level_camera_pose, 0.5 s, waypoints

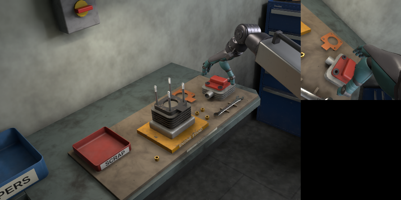R 208 574 1057, 1 100 1, -70 0 71, 93, tips 15 -20 117, 21 114 113, 4 115 117, -12 115 113, -28 111 92. Base. Camera 658, -6 52 85, 99 11 0
R552644514501600501430500571093t500500500i500500500m500500500r500500500l500500500 B500500500

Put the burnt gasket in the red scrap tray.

R552637514501600501430500571093t500501500
